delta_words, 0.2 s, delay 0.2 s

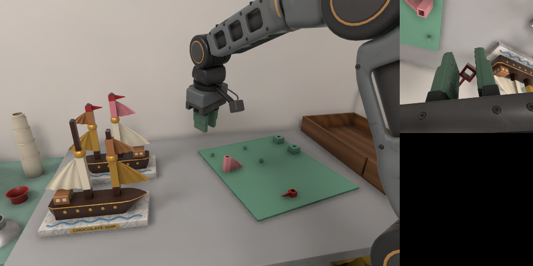R 13 262 639, -5 98 16, -66 9 -75, 23. Base. Camera 1240, 0 41 91, 100 0 0

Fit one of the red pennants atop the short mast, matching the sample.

R left 56 up 26 near 36 tipaway 5 ccw 24 tipright 11 close 3 B500500500
